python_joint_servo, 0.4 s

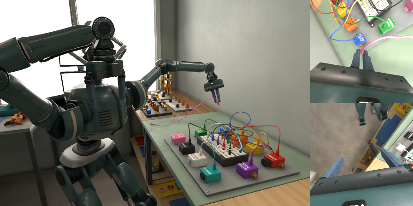R joints 156 44 -110 106 -38 105 -119, 300 -190 367, 0 0 -100, 0 100 0, 110. L joints 0 116 -11 77 140 -70 71, 429 556 202, 37 -27 -89, -93 -9 -36, 10. Torso joints 294. Base. Camera 750 -601 519, -54 80 -27, 83 55 -3
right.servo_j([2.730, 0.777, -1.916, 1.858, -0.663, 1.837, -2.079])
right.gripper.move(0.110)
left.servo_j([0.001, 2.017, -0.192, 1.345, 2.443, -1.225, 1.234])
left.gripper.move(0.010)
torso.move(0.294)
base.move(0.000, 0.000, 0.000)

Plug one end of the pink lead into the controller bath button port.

right.servo_j([2.730, 0.775, -1.916, 1.857, -0.662, 1.837, -2.079])
left.servo_j([-0.370, 1.952, 0.289, 1.403, 2.568, -1.273, 1.652])
left.gripper.move(0.000)
